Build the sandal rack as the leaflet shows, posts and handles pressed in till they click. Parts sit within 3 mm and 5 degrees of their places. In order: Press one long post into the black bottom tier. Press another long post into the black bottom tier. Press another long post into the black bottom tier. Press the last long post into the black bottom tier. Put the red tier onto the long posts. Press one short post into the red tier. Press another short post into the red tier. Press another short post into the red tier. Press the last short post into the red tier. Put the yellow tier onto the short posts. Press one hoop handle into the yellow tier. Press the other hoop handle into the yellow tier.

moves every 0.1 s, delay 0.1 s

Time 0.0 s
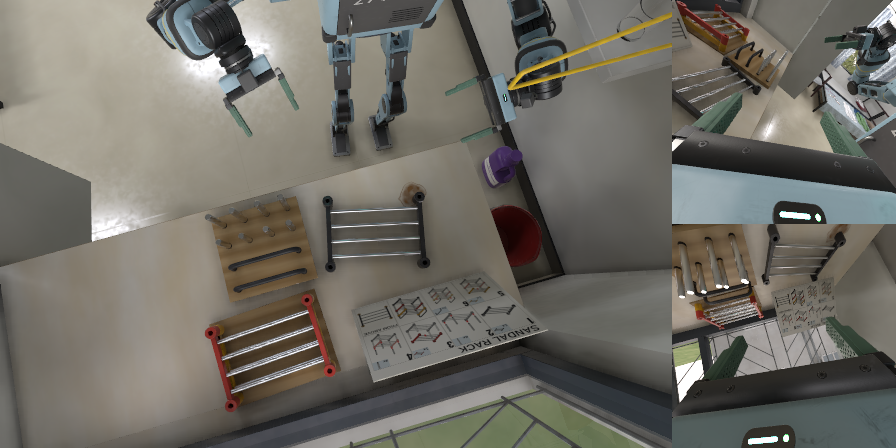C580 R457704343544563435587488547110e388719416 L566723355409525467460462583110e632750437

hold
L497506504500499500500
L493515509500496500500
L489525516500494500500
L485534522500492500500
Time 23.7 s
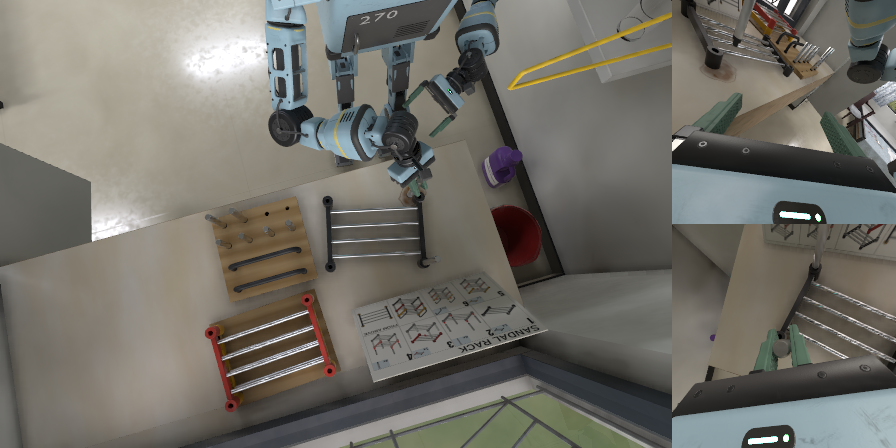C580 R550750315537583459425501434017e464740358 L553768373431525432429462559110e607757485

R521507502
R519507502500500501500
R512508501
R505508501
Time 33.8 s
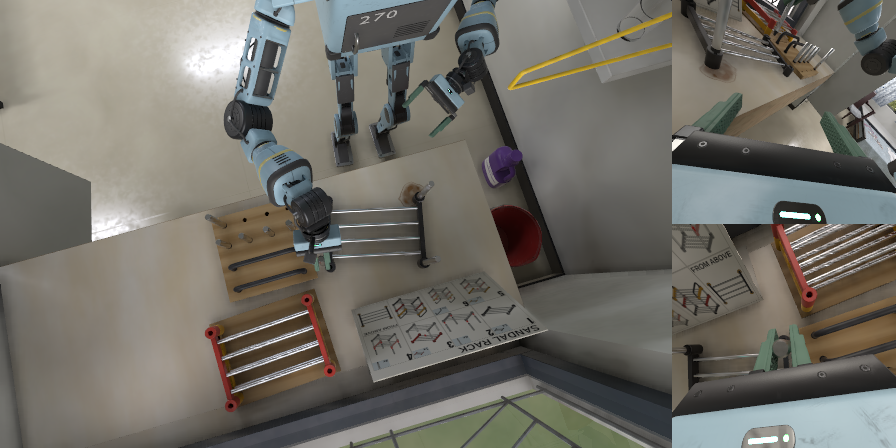C580 R486752263508582444401500485017e440729354 L553768373431525432429462559110e607757486

R508507496
R503508499
R501511500
R500512500
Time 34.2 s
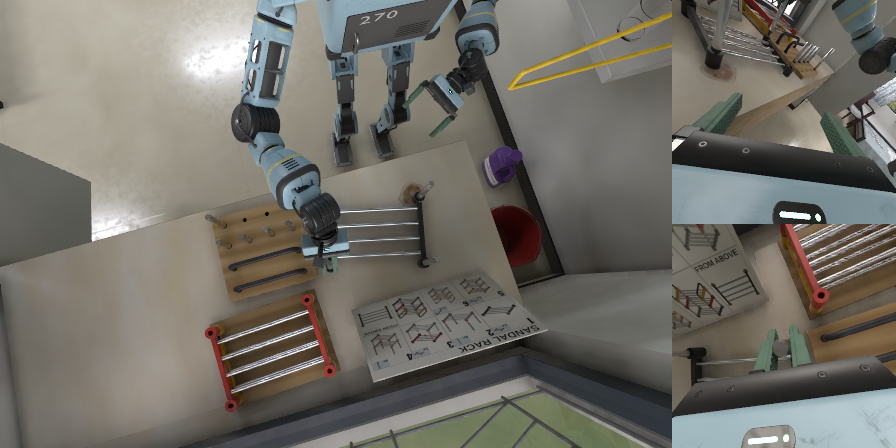C580 R489756261509582443401501485017e442730354 L553768373431525432429462559110e607757486

R500512500
R500512501
R500513501
R500518500
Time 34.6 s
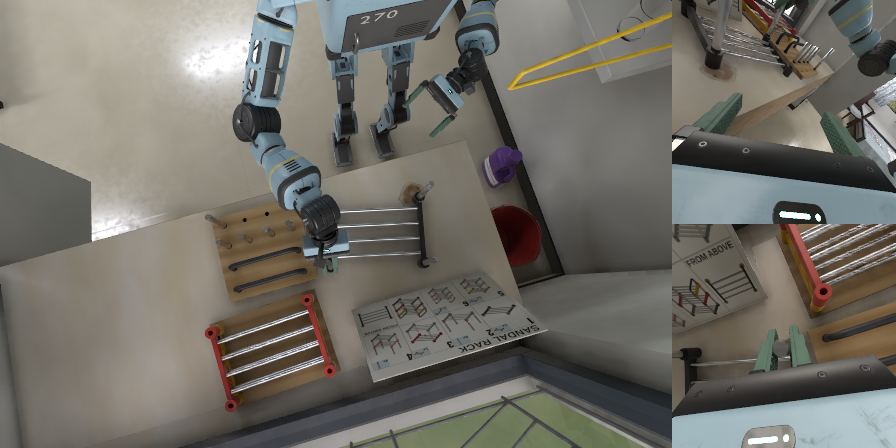C580 R489759261509582443401500485017e442731355 L553768373431525432429462559110e607757485

R500519500
hold
hold
hold
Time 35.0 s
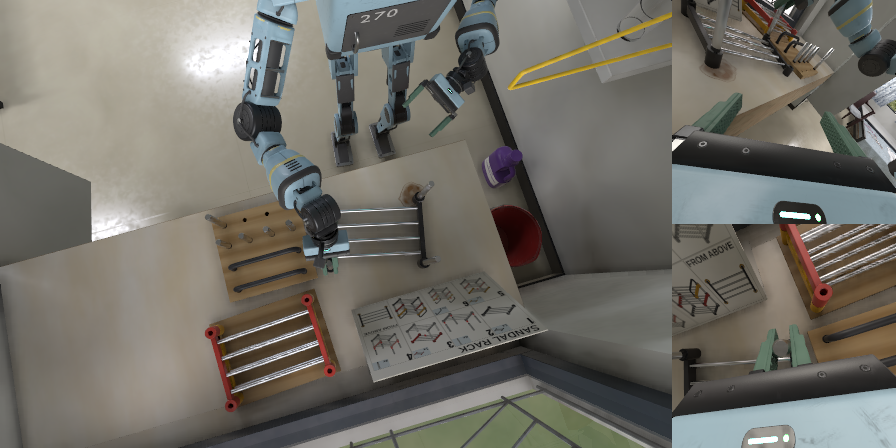C580 R489759261509581442401500485017e442731355 L553768374431525432429462559110e607756486

R500510501
R500503501502500500527
R500501501
hold
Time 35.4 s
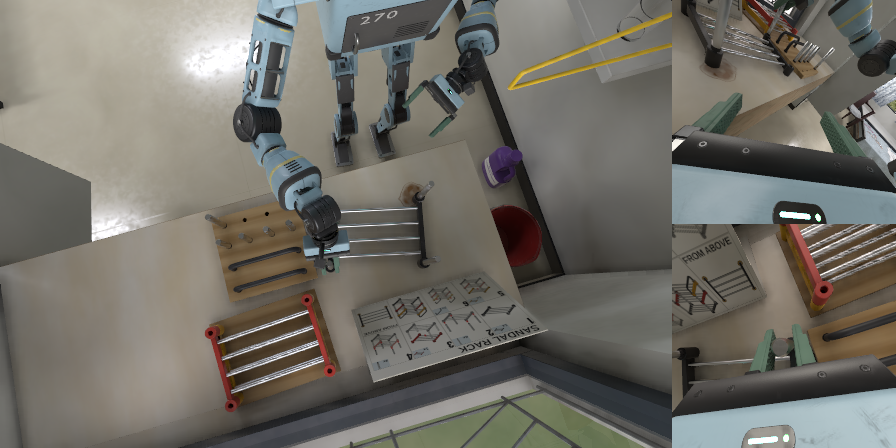C580 R490760262509582444401500485031e442732355 L553768373431525432429462559110e607757486

hold
R499498501
R499489503
R498476507
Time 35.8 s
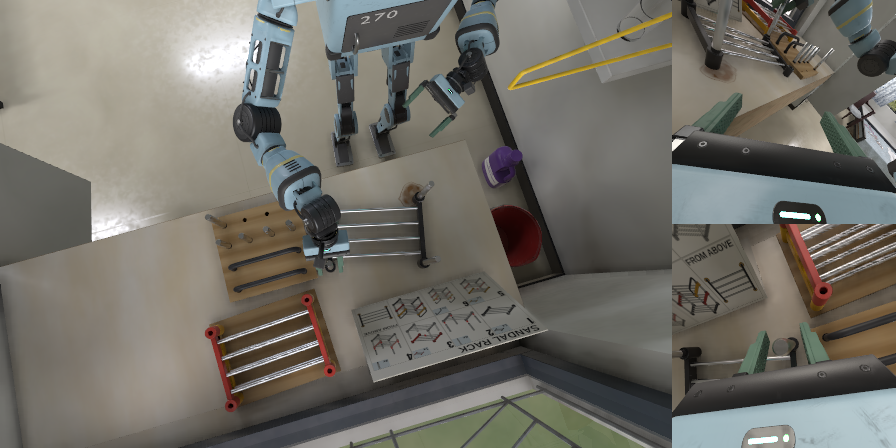C580 R489758262509582444401500485044e442731355 L553768373431525432429462559110e607757485

R497463511
R493456515500501500500e486486496
R483456520500503500500
R473463524501505500500
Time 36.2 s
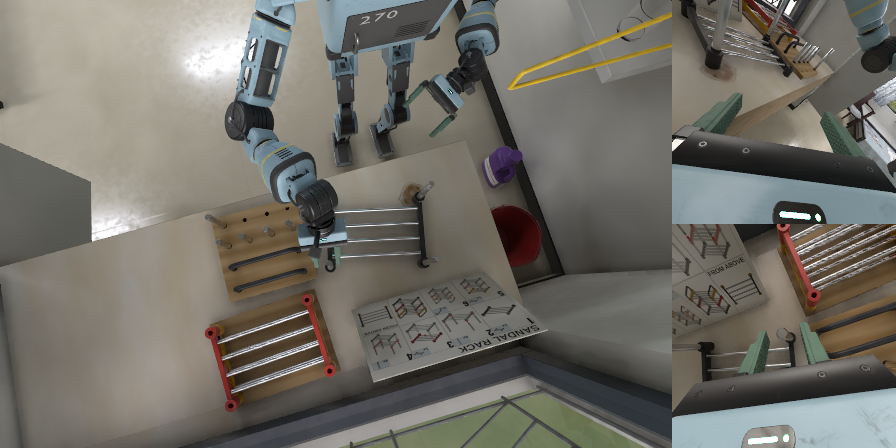C580 R487741267508582443401500486044e438727353 L553768373431525432429462559110e607757485

R461477525501508500500
R453492525501510500500
R450505524501511500500
R449511522501511500500
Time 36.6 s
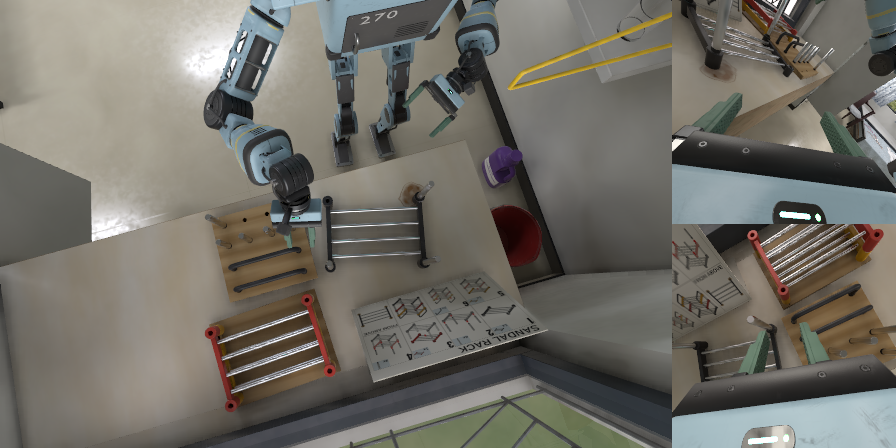C580 R469733278501582443400501499044e425725358 L553768373431525432429462559110e607757485

R449513521501511500500
R449513522501512500500
R450513522501512500500
R450513522501511500500
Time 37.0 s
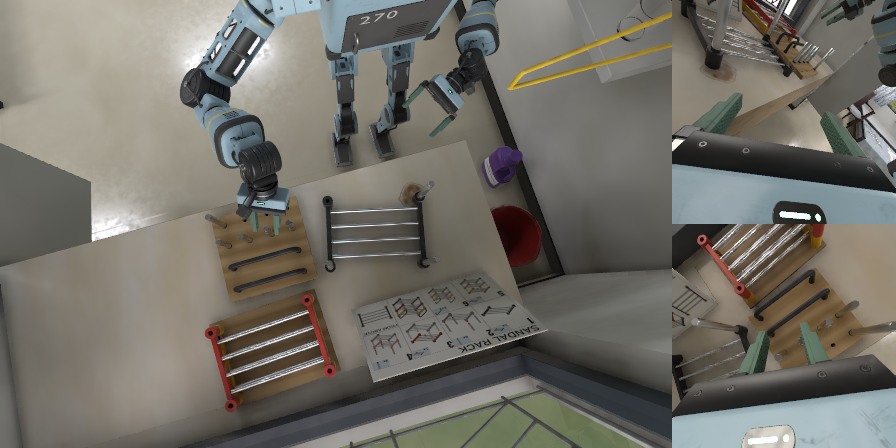C580 R447738287492583444401501516044e410725372 L553768373431525432429462559110e607757485

R449514522501511500500
R449514522501511500500
R451513522501511501500
R454511520501510501500
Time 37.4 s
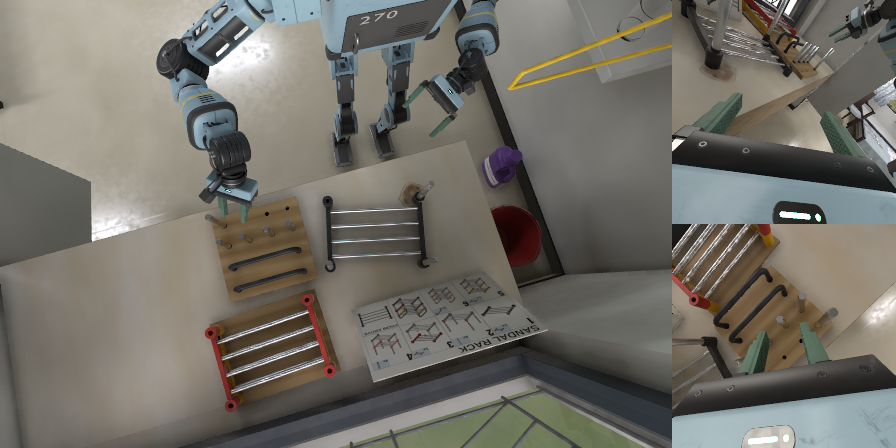C580 R424744296483583447405501532044e397720387 L553768373431525432429462559110e607757485

R463509516501508500500
R474507512500506500500
R487505507
R496502502
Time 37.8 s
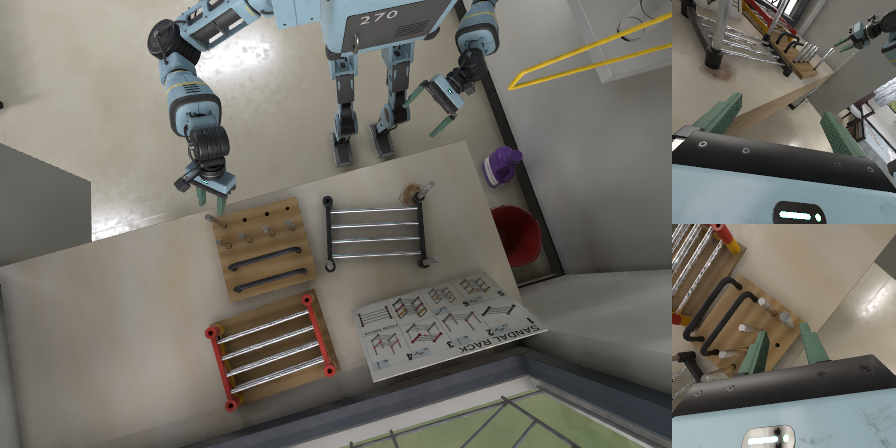C580 R410748302477583450409501542044e392717398 L553768373431525432429462559110e607757485

hold
hold
R498507495
R496513490
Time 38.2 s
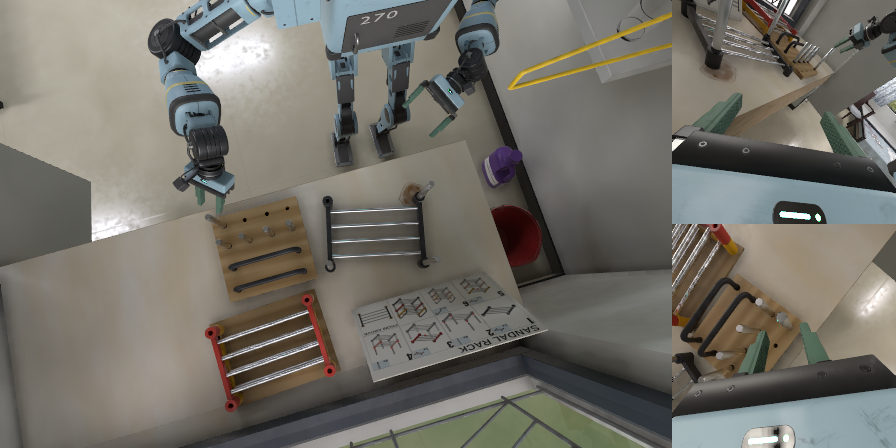C580 R409749302477583450409501542044e392718399 L553768373431525432429462559110e607757485

R495519487501501500500
R495521486
R494521487500500500500
R494520488e505505494
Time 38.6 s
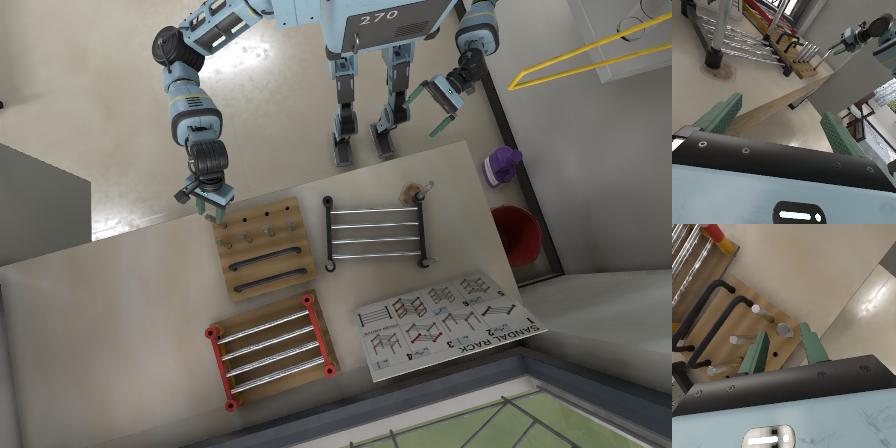C580 R407756296477584451410500543044e394720396 L553768373431525432429462559110e607757485

R495517490
R497513492
R499508496
R499502499
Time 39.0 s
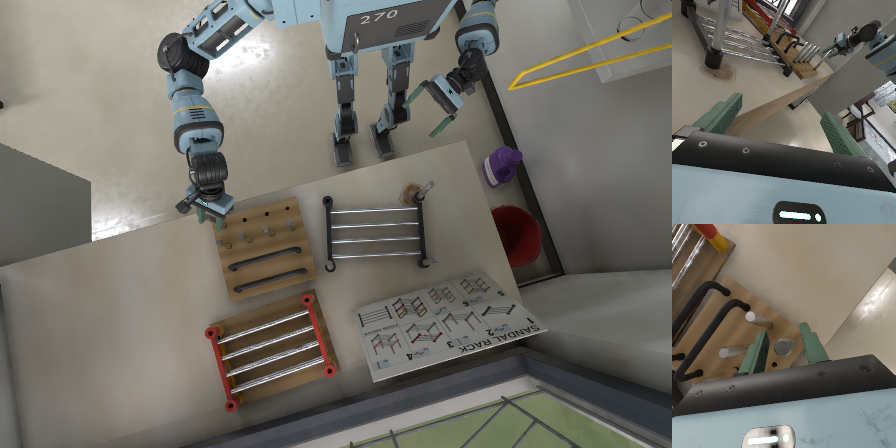C580 R405763292477584450410500543044e396723393 L553768373431525432429462559110e607757486

hold
R500500500500500500460
R500499500500500500460
R500500500500500500460
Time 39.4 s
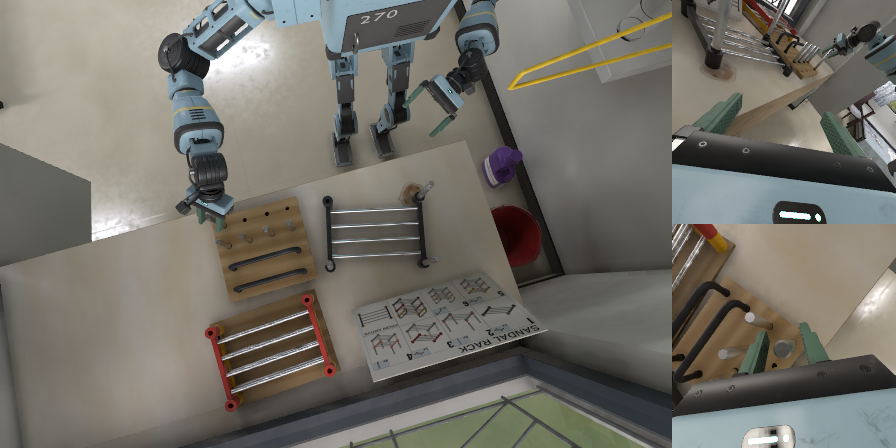C580 R405763292477584450410500543037e396723393 L553768373431525432429462559110e607757486

R500500500500500500471
hold
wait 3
R500488500
R503475501500499500500
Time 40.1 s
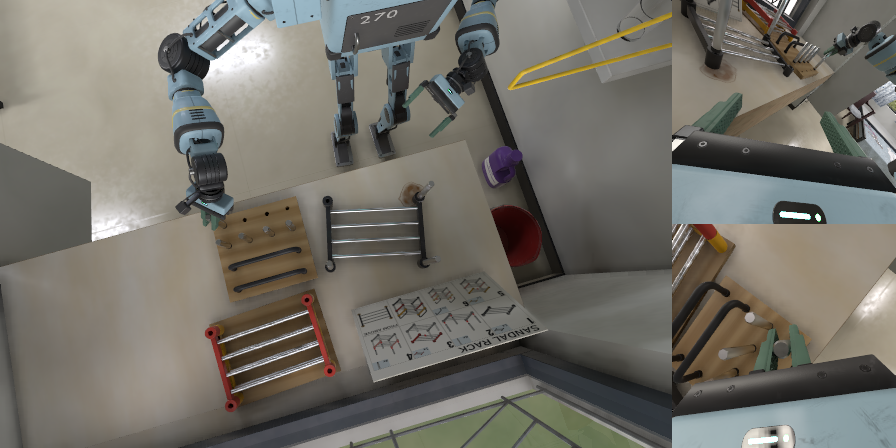C580 R405763292477584450410500543016e396722393 L553768373431525432429462559110e607757485

R517470505500496500500
R533474509500492500500
R544484513500489500500
R551494515500487500500
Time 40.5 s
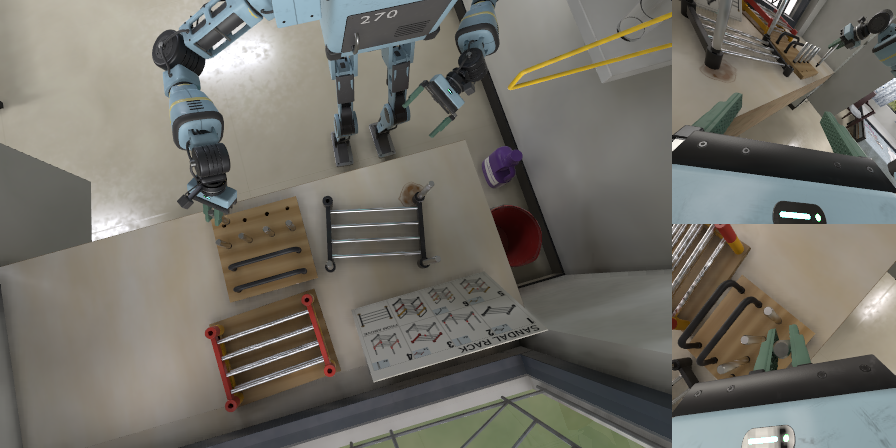C580 R413752294480583449407500537016e394719393 L553768373431525432429462559110e607757485

R554500516500487500500
R555500515500486499500
R555500515501486499500
R556500516500486500500
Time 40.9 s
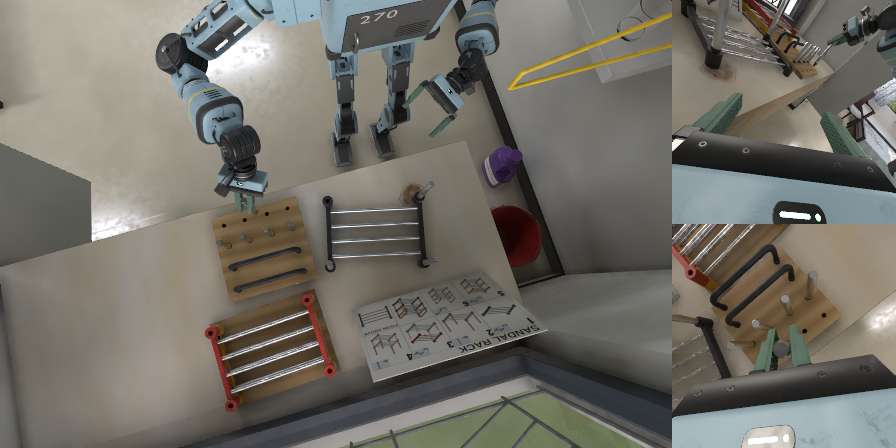C580 R435750302490583446402500518016e396721392 L553768373431525432429462559110e607757485

R555500516500487500500
R555500516500486500500
R553499515500486500500
R550499515500487499500
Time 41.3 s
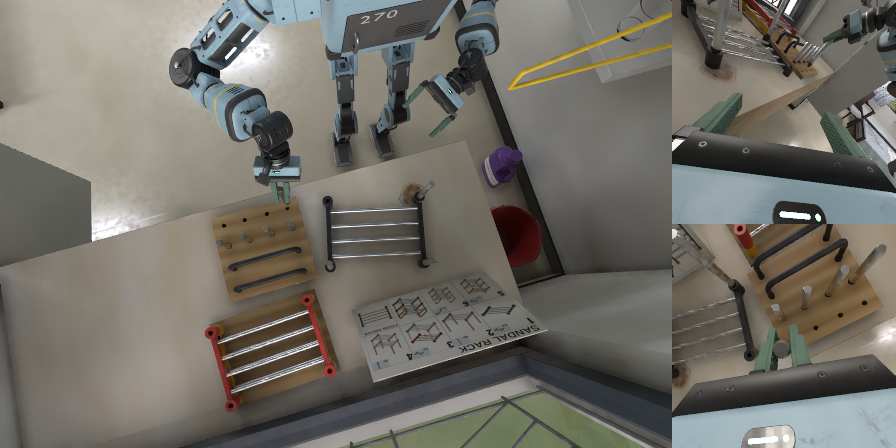C580 R460750309501583445400499497016e403728386 L553768373431525432429462559110e607757486

R540500512500490499500
R528500508500493500500
R515500505
hold
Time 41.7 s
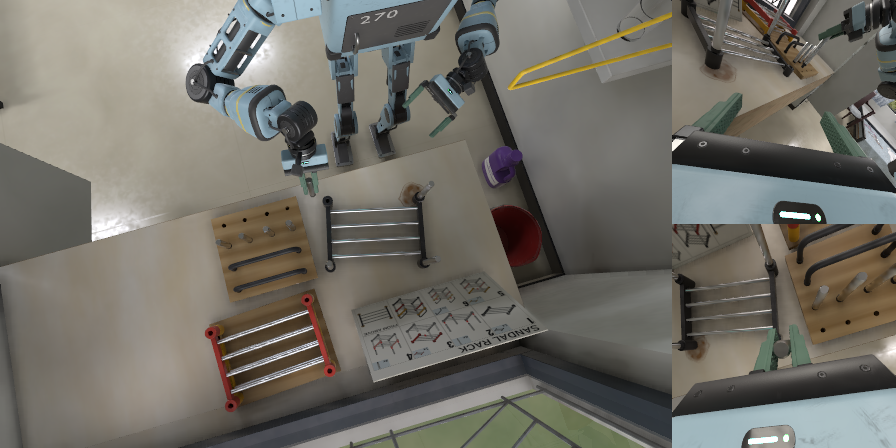C580 R477750315510583446402500482016e411734381 L553768373431525432429462559110e607757486

hold
hold
hold
R508503496
R516505492
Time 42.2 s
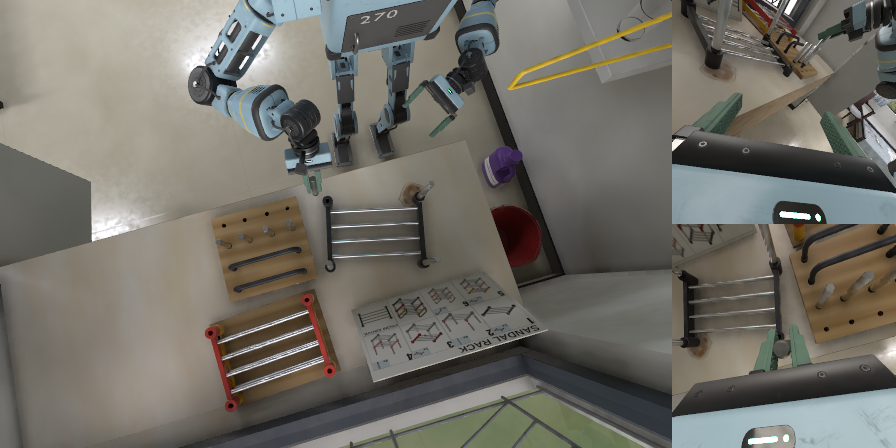C580 R478750315510583446402500481016e411734381 L553768373431525432429462559110e607757486

R519506490
R517507491
R510508495
R504508499
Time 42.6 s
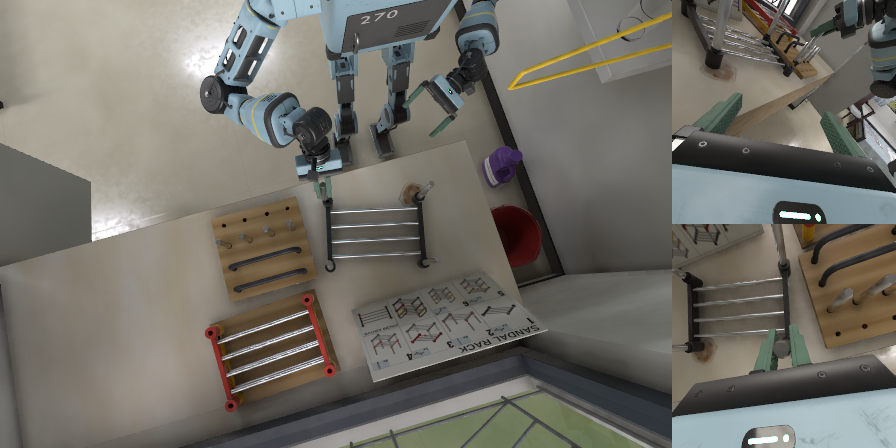C580 R486753311510584446402500481016e419738376 L553768373431525432429462559110e607757485

R501510500
R500512500
R500514500
R500514500
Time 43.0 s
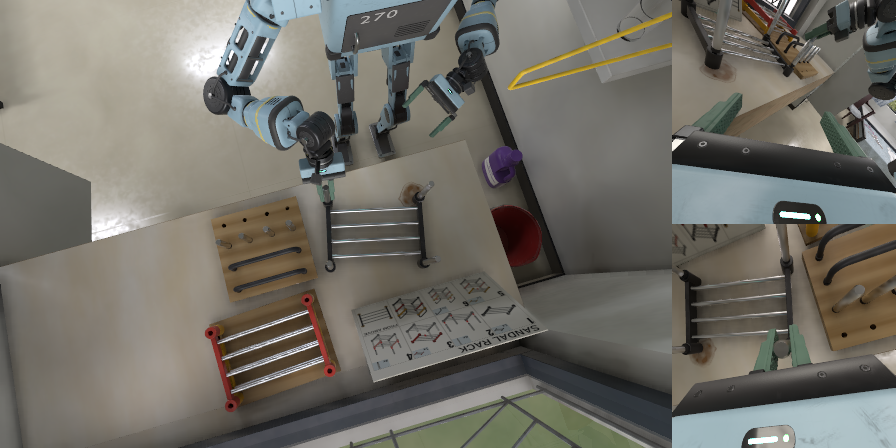C580 R487757311510583446402500481017e419740378 L553768373431525432429462559110e607757486

R500514500
R499519500501500500500
R499520500
hold
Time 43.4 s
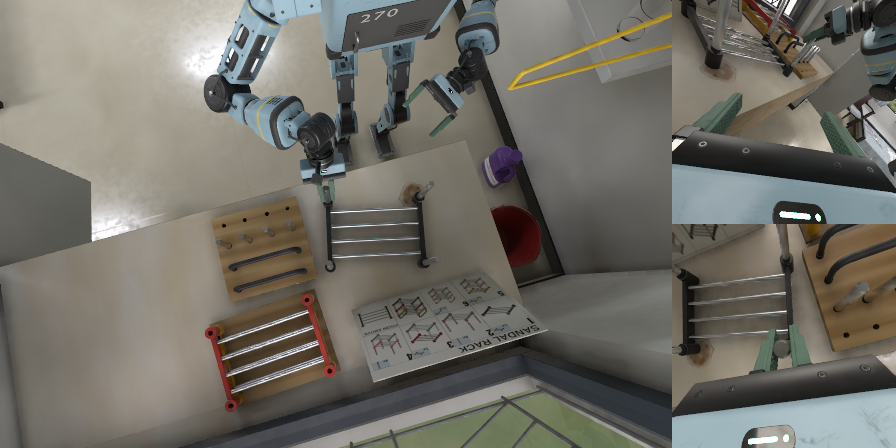C580 R487759311510583445402500481017e419740379 L553768373431525432429462559110e607756486

hold
hold
R499510500
R499503500503500500527
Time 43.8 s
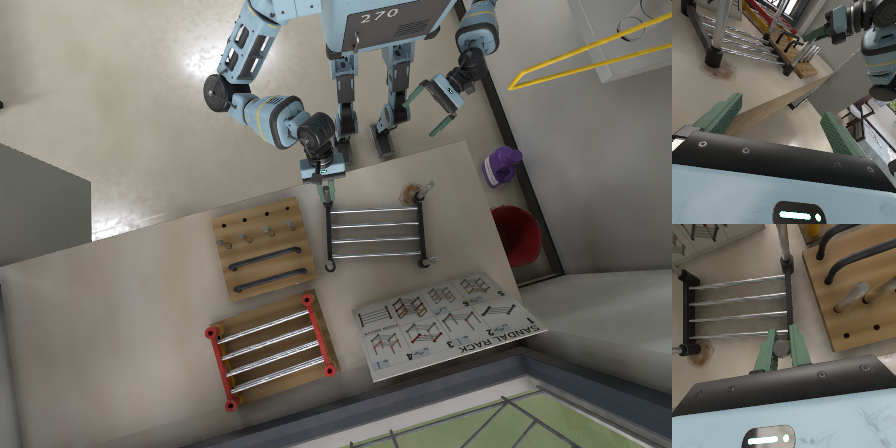C580 R487759311510582444402500481017e419740379 L553768374431525432429462559110e607756486

R500501500
R500499499
hold
R500497501
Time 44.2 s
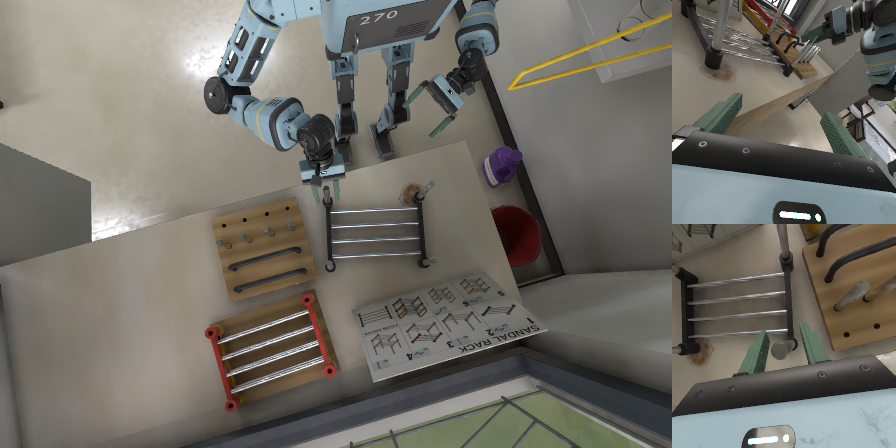C580 R487759311510584446402500481044e420741378 L553768373431525432429462559110e607757485

R499488503
R498476506
R497463509e497487486
R493455509
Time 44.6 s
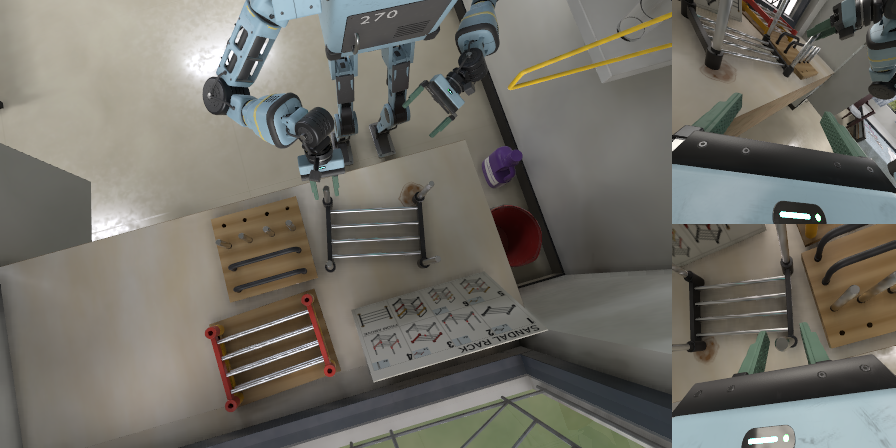C580 R486752313511584446402500481044e419739377 L553768373431525432429462559110e607757485

R482459498
R472470485501501501500e484477493
R466491474e480479501
R464510467502501500500
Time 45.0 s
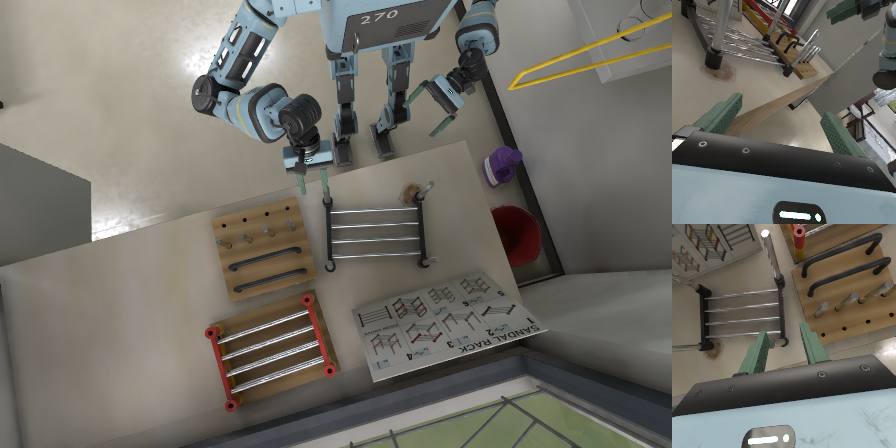C580 R477735310510584446402500482044e415730371 L553768373431525432429462559110e607757485

R465521464502502500500
R466522463501502500497
R466524463
R466525463500501500500
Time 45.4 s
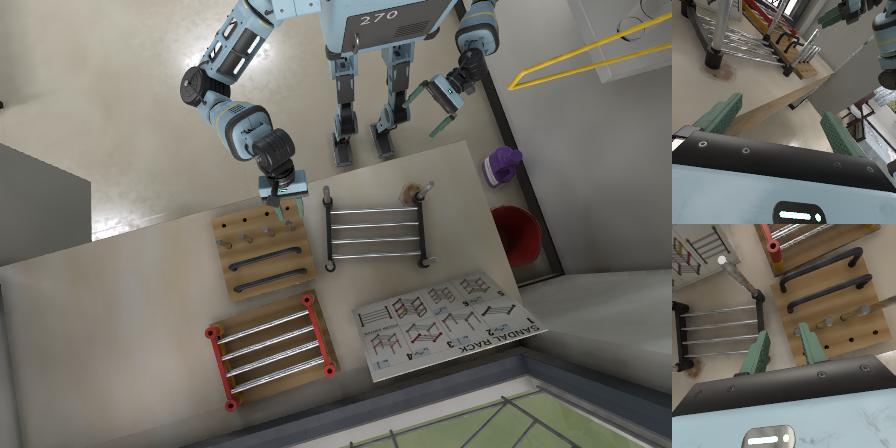C580 R462744294509585449401500484041e409727374 L553768373431525432429462559110e607757485

R466525464501502500500
R466525464501502501500
R468524465
R470523467501501500500
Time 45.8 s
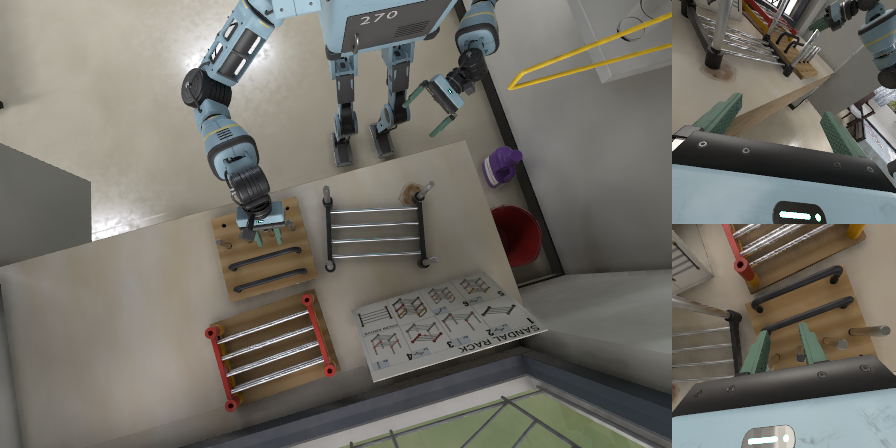C580 R447754278507586450401500486041e410727373 L553768373431525432429462559110e607757485

R476518473501501500500
R483513481500501501500
R492507491
R498502497
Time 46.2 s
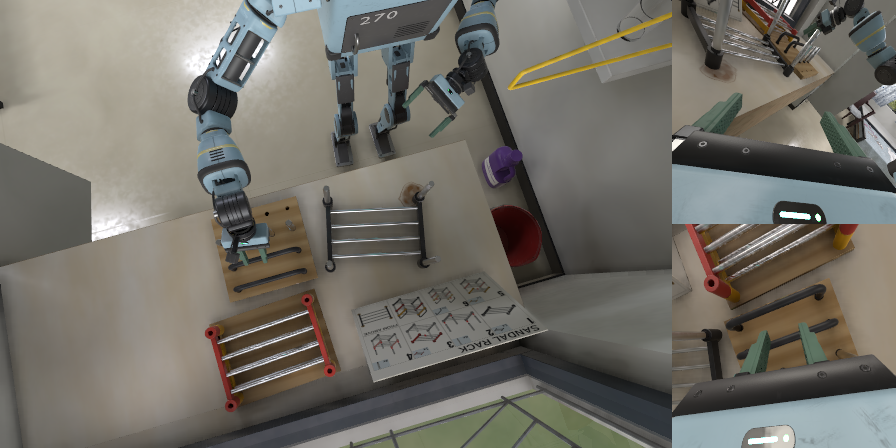C580 R438761267506587451401500488041e415726368 L553768373431525432429462559110e607757485

hold
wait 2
B500498501
B501495502
B503491504
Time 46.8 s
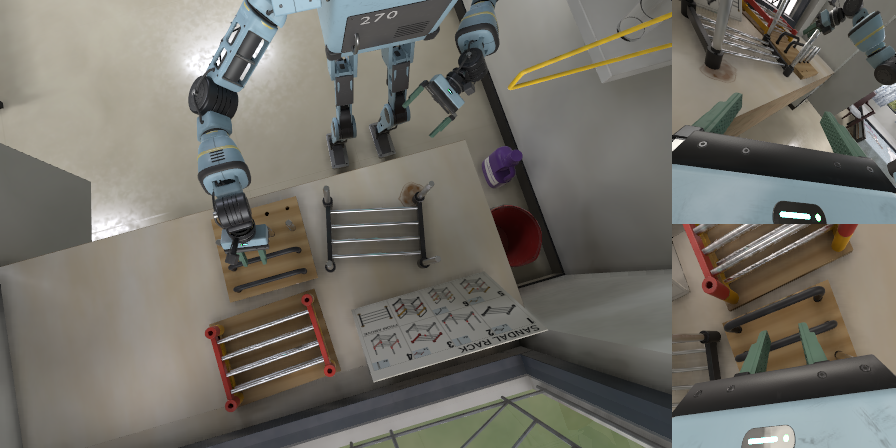C580 R438761267506587450401500488041e415727368 L553768373431525432429462559110e606757486

B504486505
B505483506
B506480508
B507477510
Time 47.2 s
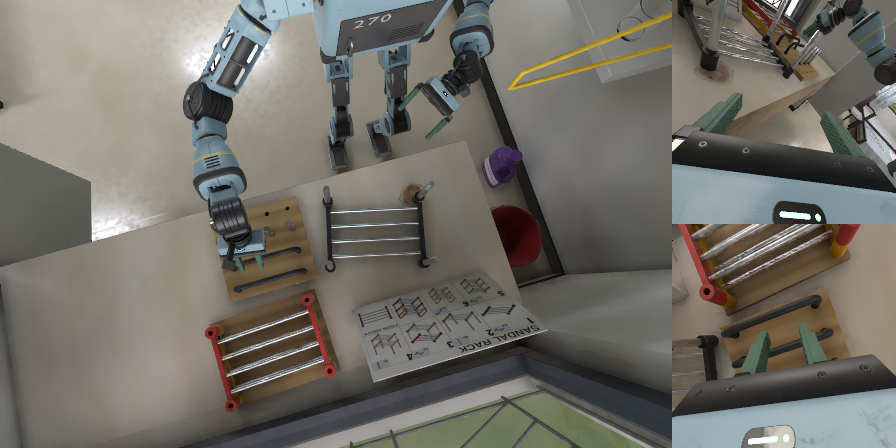C580 R436761263507587451401500486041e411727363 L549768370432525431428462558110e601757484

B507473511
B508471511
B509469512
B510467513
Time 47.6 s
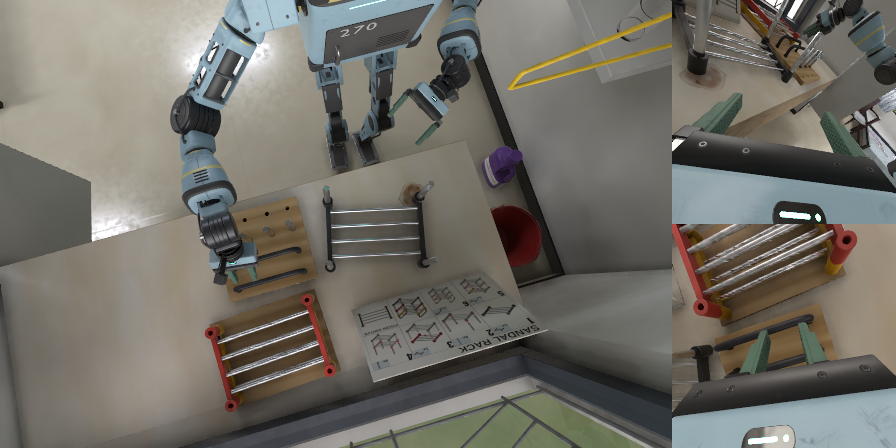C580 R431761254508587451401500483041e403727354 L541768365434525429426462556110e589757480

B510465514
B511463514
B511462515
B511462515
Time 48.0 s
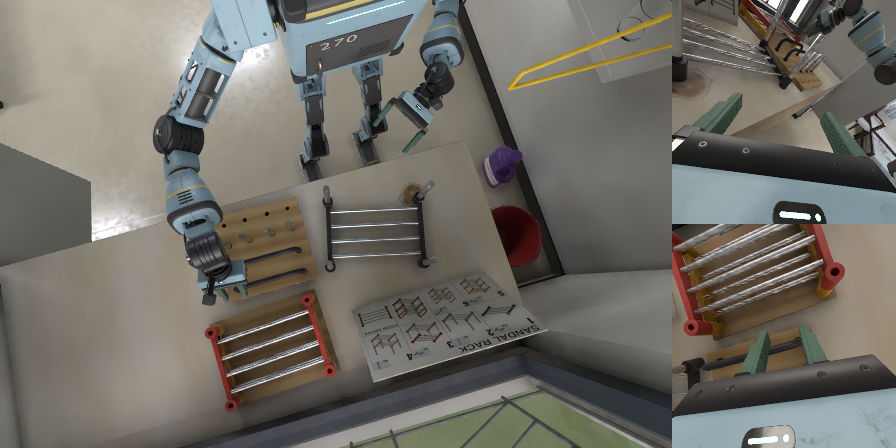C580 R424761241511587451402500478041e391727337 L529768357438525426423462552110e570757473

B511462515
B511463515
B511463515
B511464514
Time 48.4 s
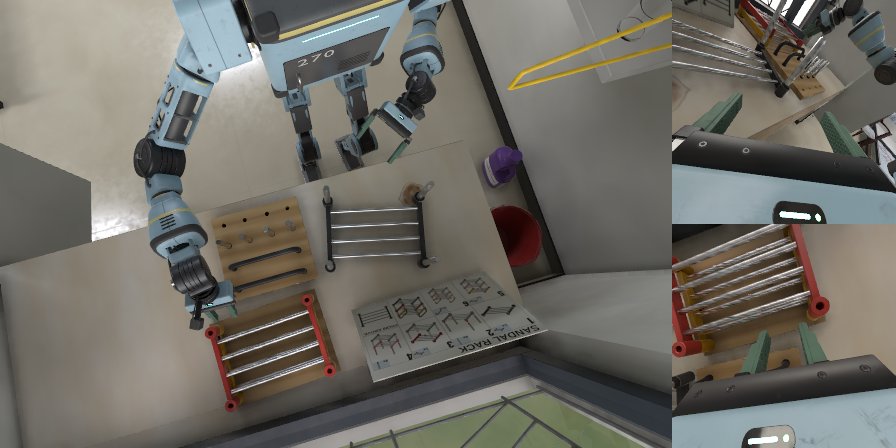C580 R420761229513587452403500474041e383727326 L519768350441525424421462549110e557757468

B510466514
B509467513
B509469512
B508472511
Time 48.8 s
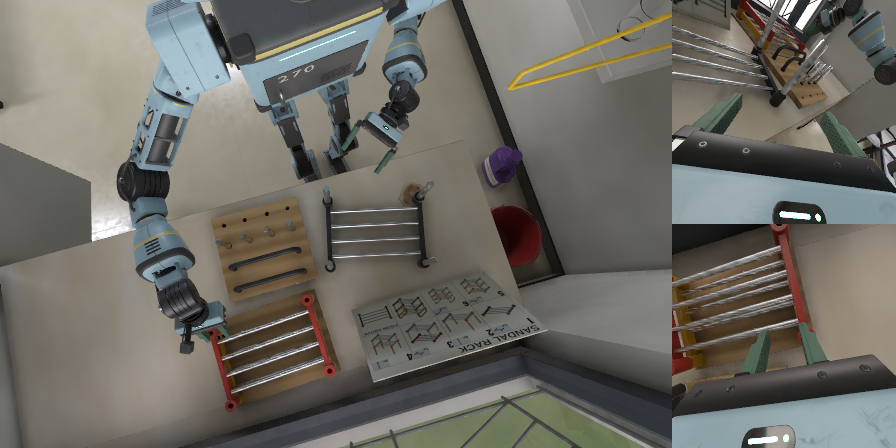C580 R415761217515587452405500470041e374727312 L509768341444525421419462545110e542757462

B507475510
B506477509
B506480508
B505484506
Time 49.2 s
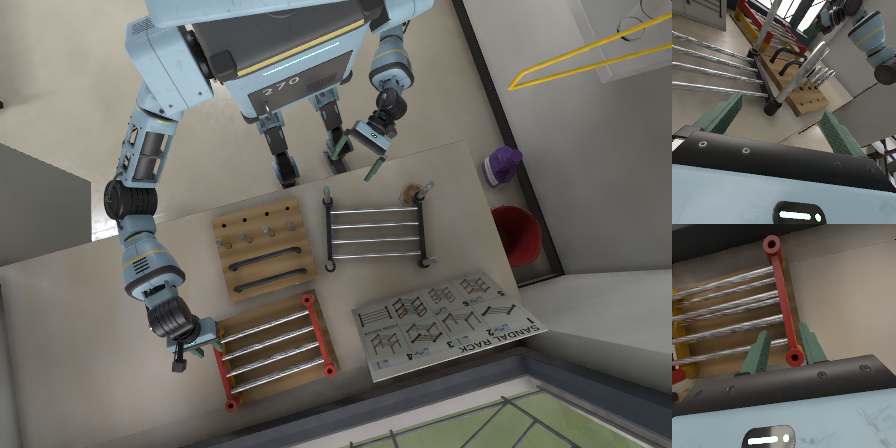C580 R412761207516587453405500467041e368727301 L502768335446525419418462543110e531757456

B504488505
B502492504
B501496502
hold
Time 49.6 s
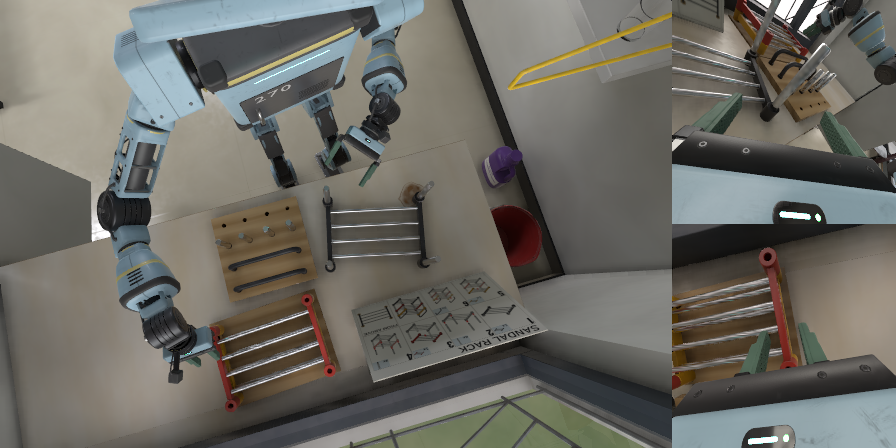C580 R410762202517587453406500466041e365727296 L499768331448525419417462541110e526757453

hold
hold
hold
hold
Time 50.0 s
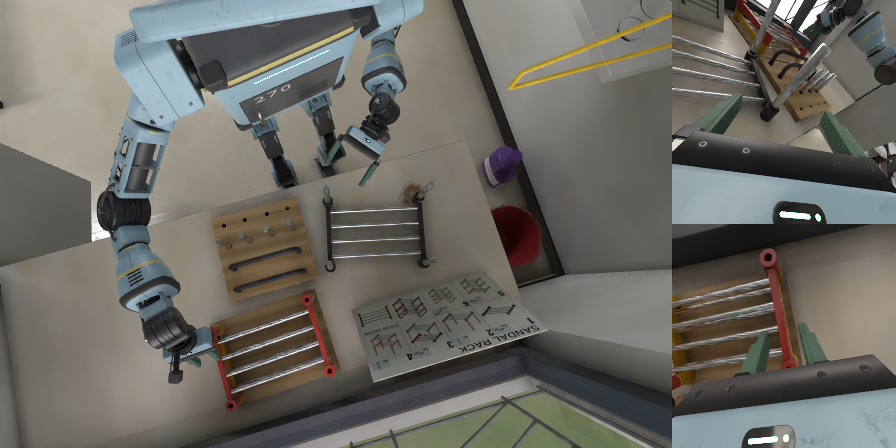C580 R410761203517587453406500466041e365727296 L499768331448525418417462541110e526757453

R505510495
R509520490500501500500
R510524489
R508522488
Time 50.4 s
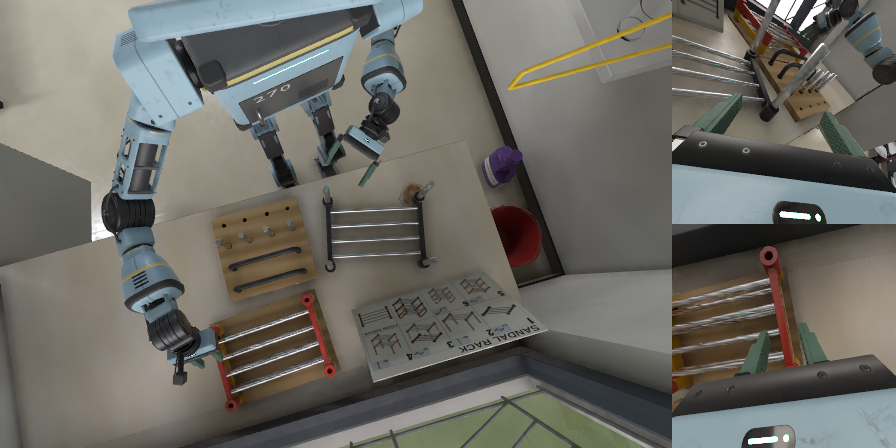C580 R412766201517587453406500466041e369728295 L498768331448525418417462541110e526757453

R506522488
R504521488
R504520489
R503518491
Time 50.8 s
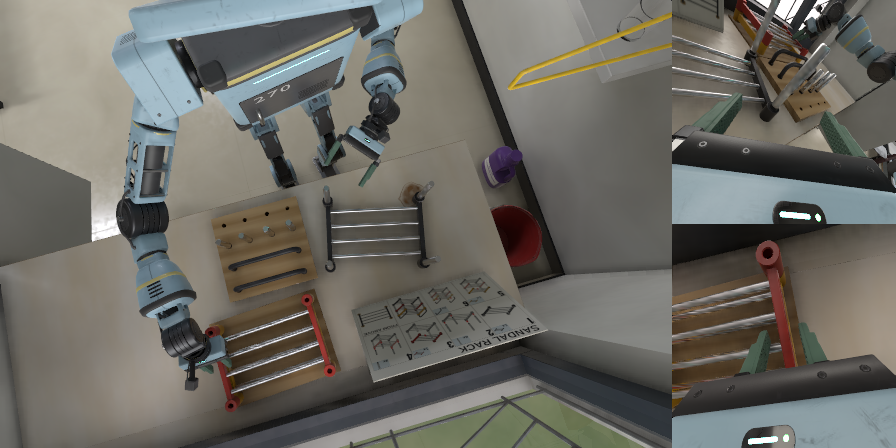C580 R415776195517587453406500466041e376730292 L498768331448525418417462541110e526757453

R502510495
hold
hold
R499500500500500500460
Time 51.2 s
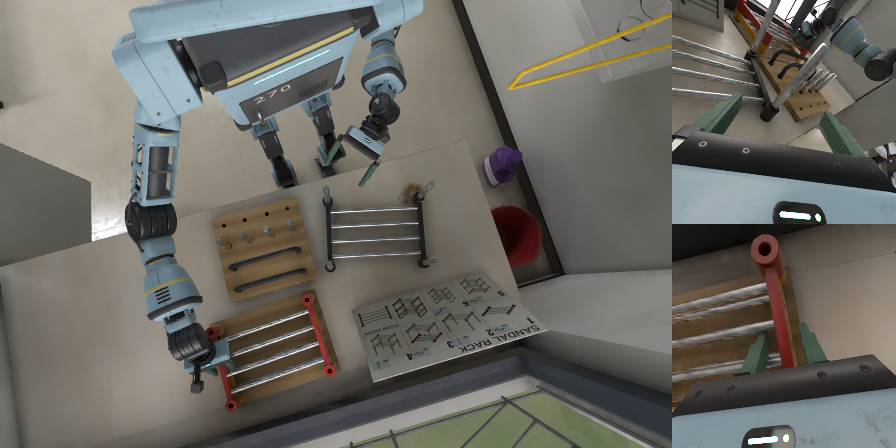C580 R416780193517587453406500466041e380730291 L498768331448525418417462541110e526757453

hold
hold
hold
hold
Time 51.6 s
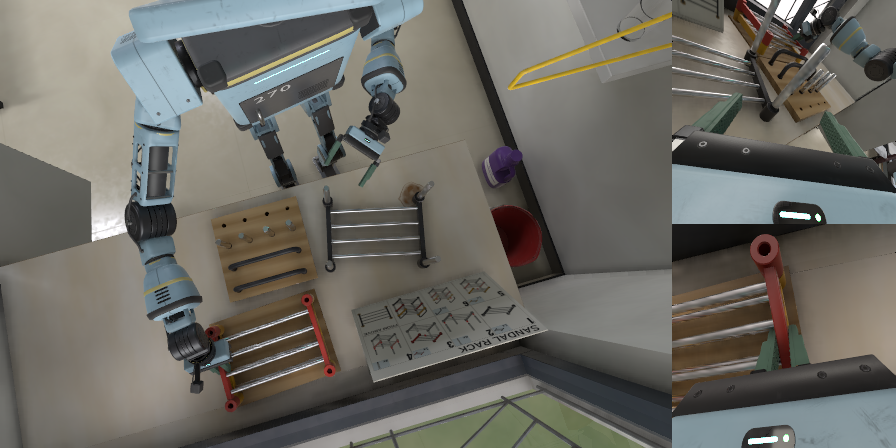C580 R416780193517587453406500467014e380730291 L498768331448525418417462541110e526757453

hold
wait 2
R500489500
R500476500
R501461499
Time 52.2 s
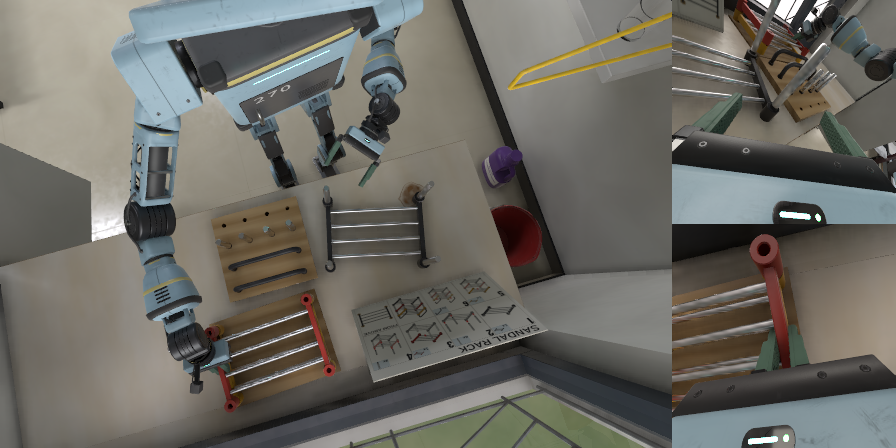C580 R416778193515587453406498466014e380730291 L498768331448525419417462541110e526757453

R501453501
R501450504
R503450508
R507455518
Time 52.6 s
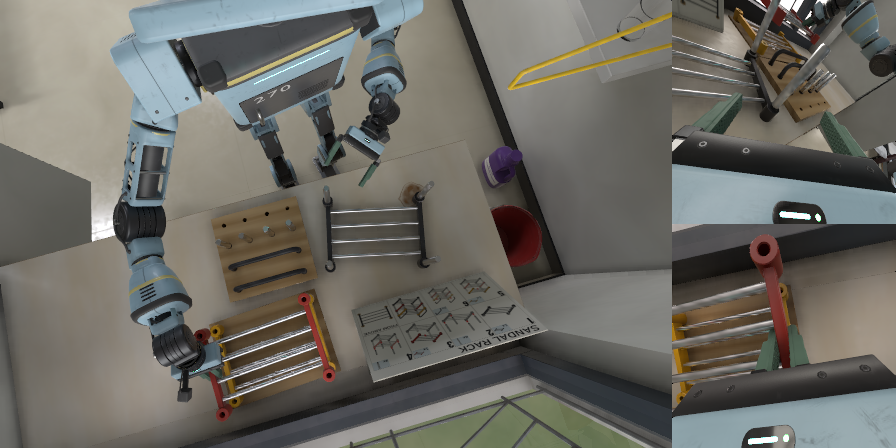C580 R416758194516587453406499466014e376725289 L498768331448525418417462541110e526757453

R511461527500501498500
R513471537
R515481544501501499500
R517491547
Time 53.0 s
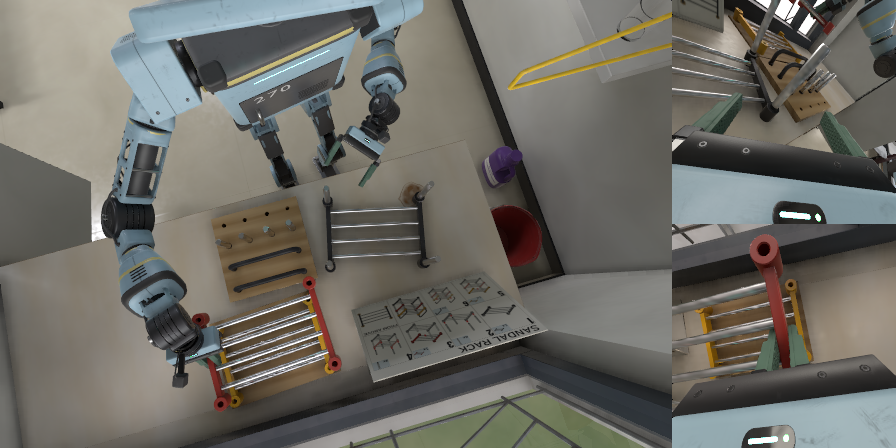C580 R421743207515586452405499468014e370723291 L498768331448525418417462541110e526757453

R519495547e487506511
R523497546501501498500e492507509
R526498545
R529498543
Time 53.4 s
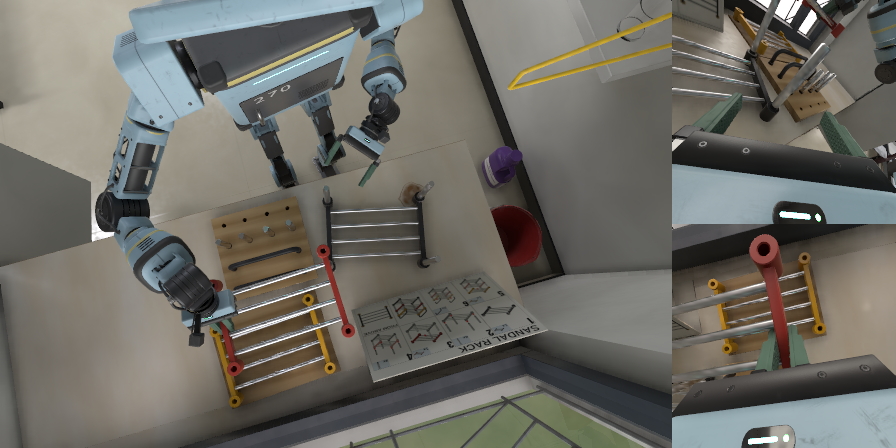C580 R429740227514586451405498469014e365726295 L498768331448525419417462541110e526757453

R533497540501500498500
R535497535501501498500
R534497531
R528497524501500498500e517502494
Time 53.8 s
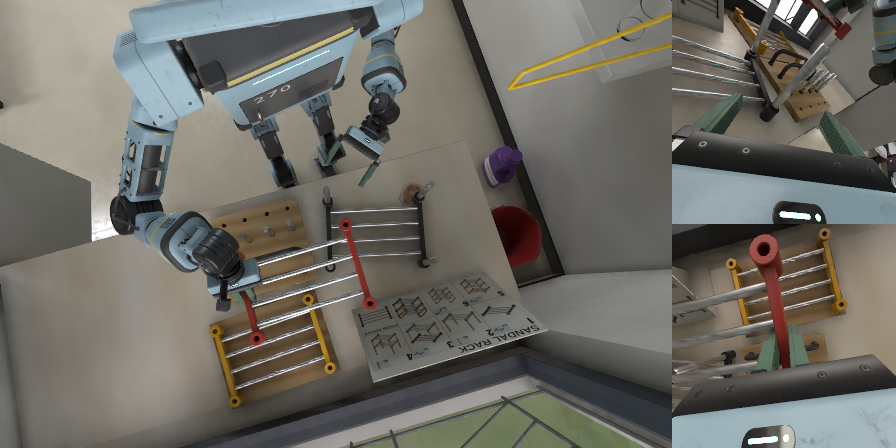C580 R443739244513586451404498471014e372730295 L498768331448525418417462541110e526757453

R520497516e508495493
R510498507e503495495
R504500503501500498500e500499499
hold
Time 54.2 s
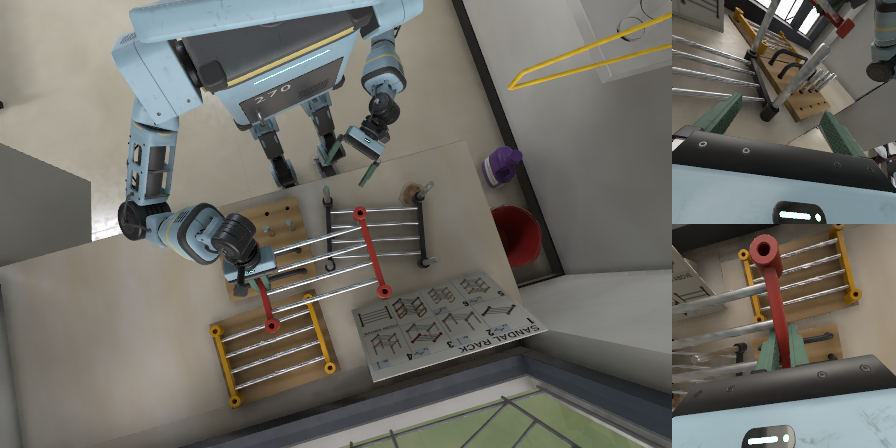C580 R450739250513587452404498471014e377730292 L498768331448525419417462541110e526757453

hold
hold
R500499500501500497500 B499502499
B498506498
B497511496
